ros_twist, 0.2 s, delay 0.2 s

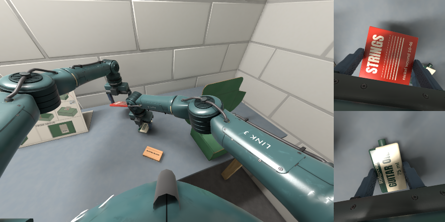R 530 124 18, 16 -5 -99, -27 -96 0, 55. L 636 264 106, 0 1 -100, -7 -100 -1, 103. Base. Head 0 42. Camera 113 0 508, 74 0 -67, 0 -100 0

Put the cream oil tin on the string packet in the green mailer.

right_twist: {linear: {x: 0.003, y: 0.001, z: 0.073}, angular: {x: 0.00, y: 0.00, z: 0.00}}
right_gripper: {position: 0.051}
left_twist: {linear: {x: 0.000, y: 0.000, z: 0.000}, angular: {x: 0.00, y: 0.00, z: 0.00}}
left_gripper: {position: 0.100}
cmd_vel: {linear: {x: 0.000, y: 0.000}, angular: {z: 0.00}}
head: {pan: 0.00, tilt: 0.00}
